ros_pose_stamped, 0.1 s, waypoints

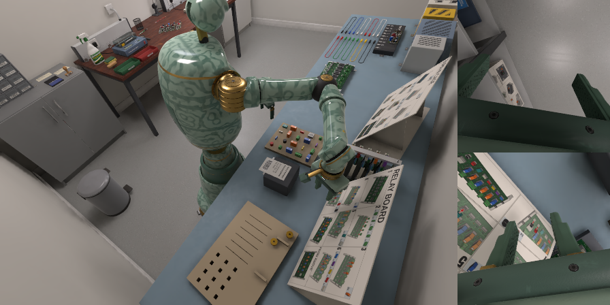R 198 -608 965, 0 -1 -100, -5 100 -1, 43. L 398 105 706, 0 0 -100, 0 100 0, 110. Base. Camera -166 -869 1697, 16 62 -77, 89 -42 -15
right_pose: {position: {x: 0.1980, y: -0.6083, z: 0.9653}, orientation: {x: -0.026, y: 1.000, z: -0.003, w: 0.002}}
right_gripper: {position: 0.0430}
left_pose: {position: {x: 0.3980, y: 0.1051, z: 0.7059}, orientation: {x: 0.000, y: -1.000, z: 0.000, w: 0.000}}
left_gripper: {position: 0.1100}
base: {forward: 0.0000, left: 0.0000, turn_left: 0.000}

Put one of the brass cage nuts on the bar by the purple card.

right_pose: {position: {x: 0.1264, y: -0.6275, z: 0.9448}, orientation: {x: -0.187, y: 0.982, z: -0.002, w: 0.001}}
left_pose: {position: {x: 0.3981, y: 0.1051, z: 0.7058}, orientation: {x: 0.000, y: -1.000, z: 0.000, w: 0.000}}
base: {forward: -0.0002, left: 0.0003, turn_left: -0.001}
